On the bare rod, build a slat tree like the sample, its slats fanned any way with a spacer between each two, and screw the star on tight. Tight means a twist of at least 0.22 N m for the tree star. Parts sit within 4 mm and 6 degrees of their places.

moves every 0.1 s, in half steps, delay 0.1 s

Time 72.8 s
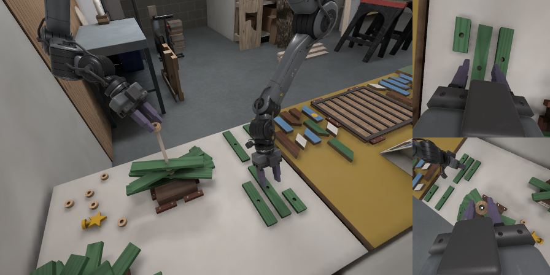C545 R456597353563572470457500410029e360556429 L551665344518587453407500464052e576546408

R502510501
R500510500
hold
hold
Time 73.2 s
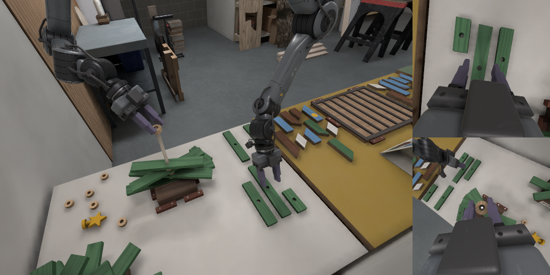C545 R456599353563572470457500410029e361556429 L551665344518587453407500464052e576546408

R500502500
R500514500 L500508500496498499500
R500530500 L501516498489498495500
R500556500 L501522498481500493500
R500582500 L501524498477500492500
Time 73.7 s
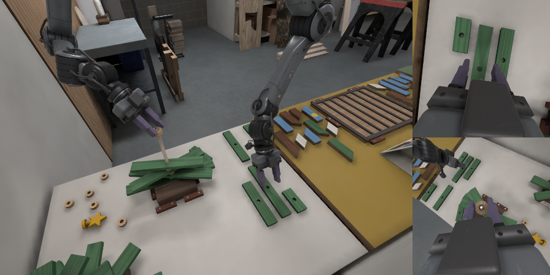C545 R456604353563572470457500410029e362557431 L551667343520583449407500463052e571549409

R499596502 L502522501480500490500
R500596500 L499518502484500492500
R500590500 L500518500487500494500
R500580500 L500520500492500498500
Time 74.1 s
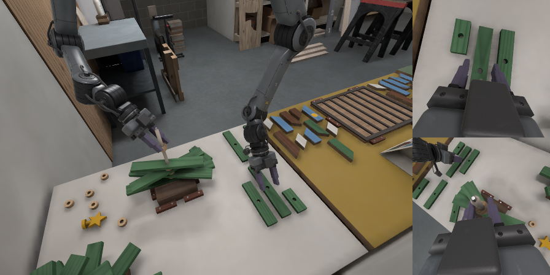C545 R456624353563572470457500410029e367559432 L551672343525574437407500463052e561556410

R498564499 L501516498496500499500
R498548499 L500512500498500499460
R500532500 L500508500500500500460
R499520502500500500517 L500504500502500501460
